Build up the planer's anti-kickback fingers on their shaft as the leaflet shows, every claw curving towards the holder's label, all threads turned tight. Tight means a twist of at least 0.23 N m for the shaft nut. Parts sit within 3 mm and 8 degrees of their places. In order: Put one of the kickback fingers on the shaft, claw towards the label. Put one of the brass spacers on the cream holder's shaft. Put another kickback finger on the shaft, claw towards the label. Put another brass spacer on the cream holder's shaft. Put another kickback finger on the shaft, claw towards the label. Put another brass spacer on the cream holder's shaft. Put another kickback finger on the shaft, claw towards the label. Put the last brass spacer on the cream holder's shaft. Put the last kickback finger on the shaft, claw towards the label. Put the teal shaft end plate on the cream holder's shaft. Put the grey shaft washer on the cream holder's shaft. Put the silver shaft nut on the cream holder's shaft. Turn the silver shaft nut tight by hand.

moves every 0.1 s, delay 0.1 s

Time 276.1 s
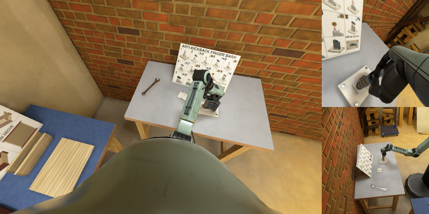C558 R579682380500600501600500505003t522540628i524570630m508553577r487551568e519649296

R497500500498540500500
R498500500498532500500
R498500500498517500500
Rt502509497i502490495m500501499r500501499
R499499500
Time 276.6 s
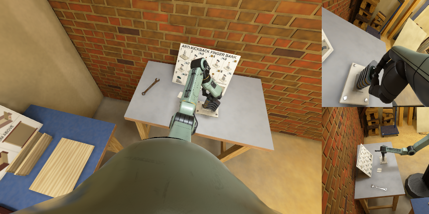C558 R578682380501600500584500446003t522540628i524570630m508553577r487551568e522636312

hold
Rt501505498i501494497
R499500500500499500500t500501500i500499500
Rt500499500i500500499m500499501r500499501
R499500500500499500500i500500499
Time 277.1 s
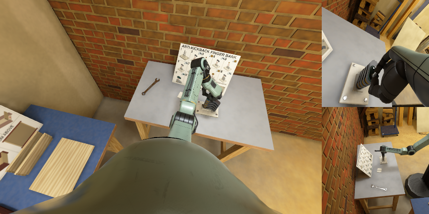C558 R578682380500600500585500447004t522539628i524571631m508554576r487552567e522636312

R499500500500497500500t500499499i500500499
R500500500500494500500t500499500i500501500
R500500500500485500500t500496500i500502500
R500500500500472500500t500497500
R501500499500463500500t500499500
